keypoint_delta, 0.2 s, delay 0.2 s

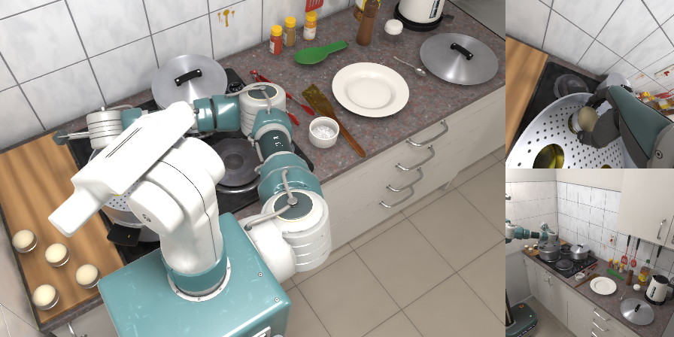R -330 907 694, 1 100 0, -17 0 99, 48, tips 15 14 124, 23 76 126, 6 76 126, -10 43 56, -22 42 50. Base. Camera 1084, 0 82 57, 100 1 0

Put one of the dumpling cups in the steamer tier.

R501520500497500515502500486t501512498i499494499m500493499r500500500l500500500 B500500500
